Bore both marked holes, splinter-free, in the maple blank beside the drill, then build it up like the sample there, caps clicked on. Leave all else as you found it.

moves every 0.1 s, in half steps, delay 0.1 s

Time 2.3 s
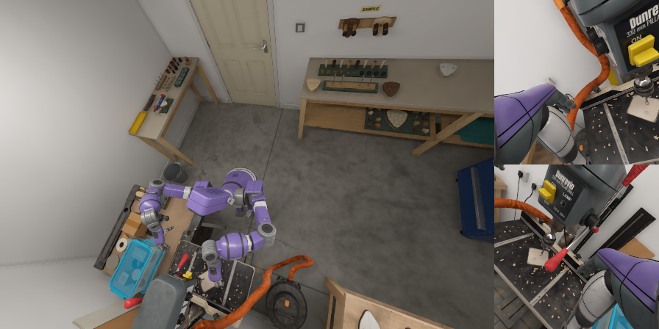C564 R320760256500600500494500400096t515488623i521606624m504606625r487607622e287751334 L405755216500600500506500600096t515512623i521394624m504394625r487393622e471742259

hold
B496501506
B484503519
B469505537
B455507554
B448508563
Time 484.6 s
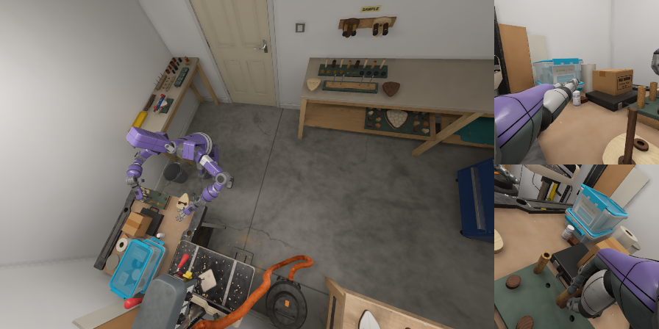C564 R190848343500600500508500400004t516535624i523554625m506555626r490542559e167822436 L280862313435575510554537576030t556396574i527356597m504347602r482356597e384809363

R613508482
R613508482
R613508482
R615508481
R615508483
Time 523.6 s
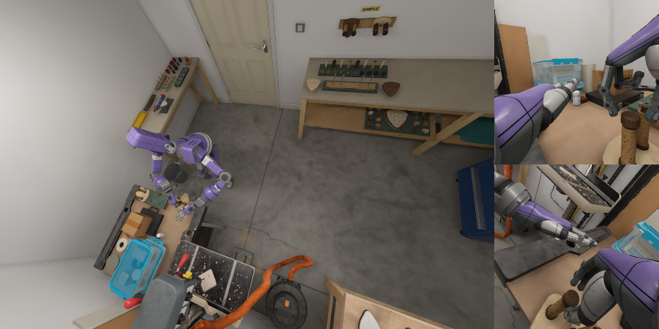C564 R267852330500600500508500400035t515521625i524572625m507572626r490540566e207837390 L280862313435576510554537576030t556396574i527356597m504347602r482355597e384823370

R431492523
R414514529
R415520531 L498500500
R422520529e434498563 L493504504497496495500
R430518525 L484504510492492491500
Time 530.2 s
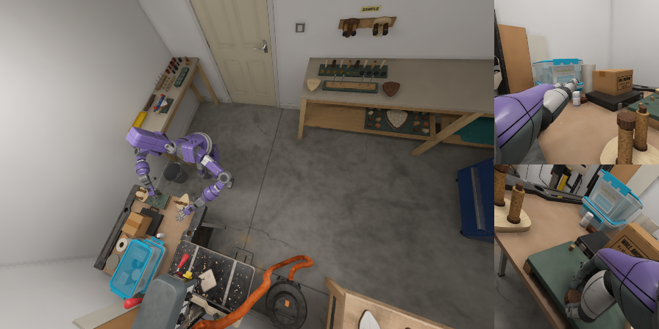C564 R196871355500600500508500400022t515527624i524564625m506564625r490540563e166820449 L280862313435575510554537576030t556396574i527356597m504347602r482355597e384818368

Rm500496499r500501498
Rr500501498
hold
Rr500500498
hold
R500500502t500507499i499497500
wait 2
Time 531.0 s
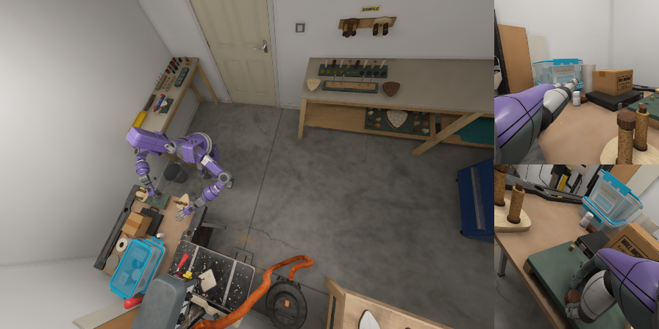C564 R196871355500600500508500400021t515527624i524564625m506564625r490541559e166820449 L280862313435575510554537576030t556396574i527356597m504347602r482355597e384818368

Rr500501499
hold
R500494500m500495498
R500466500t501508498
R504436499
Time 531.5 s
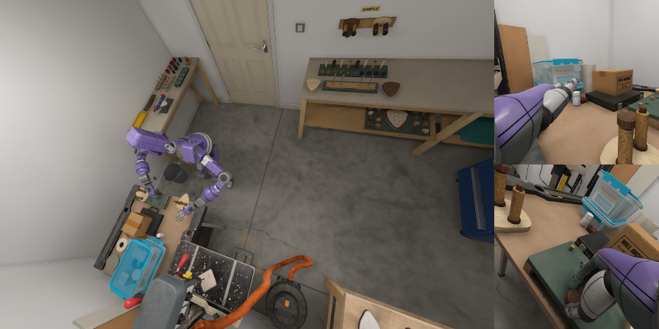C564 R196870356500600500508500400021t515527625i524564626m506564625r490542558e165819449 L280862313435575510554537576030t556396574i527356597m504347602r482355597e384818368

R528430490
R558438477t500508498r500500499
R579460467
R587478465
R592486464
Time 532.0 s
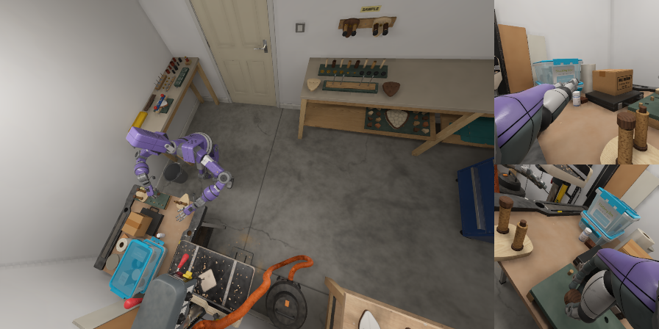C564 R208855351500600500508500400021t515527624i524564626m506564625r490542557e167822440 L280862313435575509554537576030t556396574i527356597m504347602r482355597e384818368

R592488464
R592488464
R590490462
R592488462
R590488464e558512418
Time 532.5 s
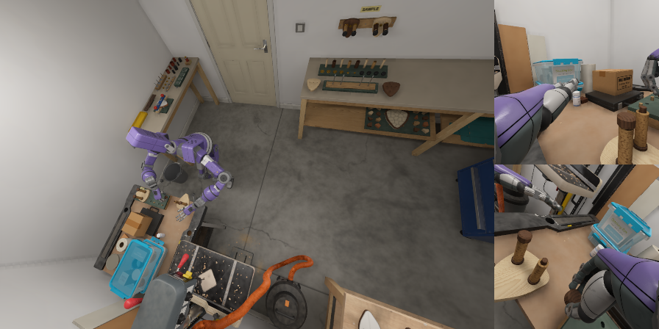C564 R232852341500600500508500400021t515527624i524564626m506564625r490542557e179834416 L280862313435575509554537576030t556396574i527356597m504347602r482355597e384818368

R583490468
R574492472
R543494482
hold
hold
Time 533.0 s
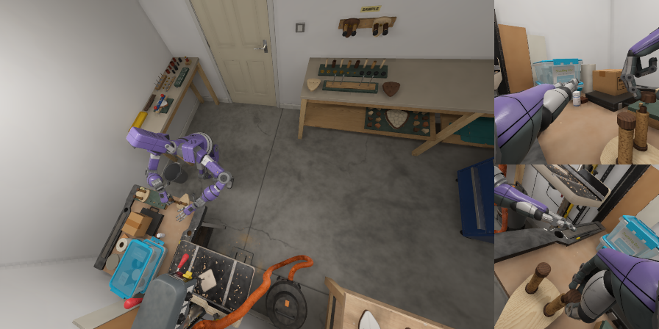C564 R250850334500600500508500400021t515527624i524564626m506564625r490542557e193836399 L280862313435575510554537576030t556396574i527356597m504347602r482355597e384819368

hold
hold
hold
R505506495
R508514490
R509516492
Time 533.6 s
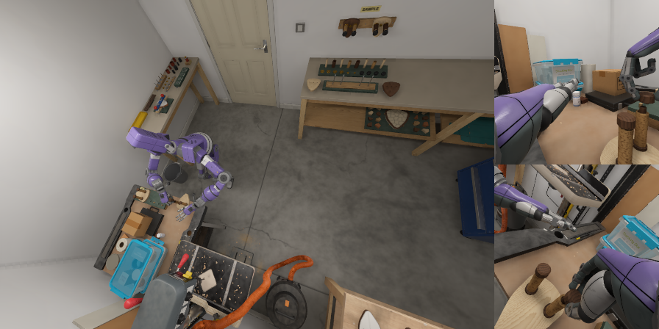C564 R250851333500600500508500400021t515527624i524564626m506564625r490542557e193836399 L280862313435575509554537576030t556396574i527356597m504347602r482355597e384819368

R505516497
R502512500
R500510500t500506499m500496499
R498506498t500502500i500499500m500499500
Rt500499500i500501500m500501500
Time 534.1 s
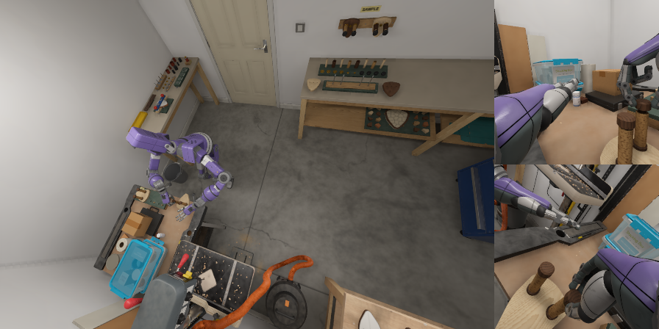C564 R251854333500600500508500400021t515527625i524564626m506564625r490542557e195837399 L280862313435575509554537576030t556396574i527356597m504347602r482355597e384819368

R500502500t500499500i500502500m500501500
Rt500498500i500502500m500502500
Rt500498500i500503500m500503500
Rt500495500i500507500m500506500r500499501
Rt500497500r500499505
